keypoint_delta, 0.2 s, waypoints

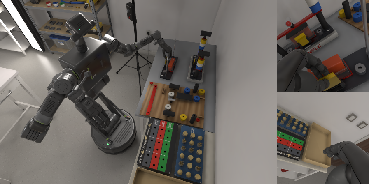R -218 676 382, 0 100 -1, 84 0 -54, 96, tips 15 -12 123, 21 106 124, 4 106 125, -13 107 122, -28 104 102. L 209 1014 1174, -2 98 -18, -93 5 37, 0, tips 15 -42 124, 24 -56 125, 6 -55 125, -10 -43 56, -22 -41 51. Base. Camera 1126, -4 79 61, 100 5 0

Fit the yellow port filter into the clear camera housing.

R500500499499499501500501502 L502507500494499502502499499t502481492i498509496m499509496r500501500l500500500 B500500500
